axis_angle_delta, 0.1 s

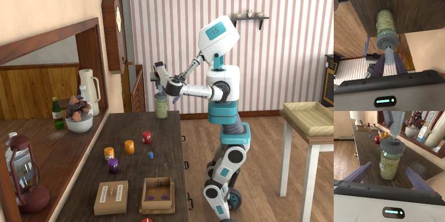R 459 -106 104, 31 87 -37, 94 -34 0, 128. L 480 -39 232, 16 -68 -71, 97 23 0, 33. Base. Camera 8 2053 837, 19 -92 -35, -98 -18 -5

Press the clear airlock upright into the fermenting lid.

right position: 0.0 0.0 0.0
left position: 0.0 0.0 -0.9; gripper: 2.2
base: 0.0 0.0 0.0
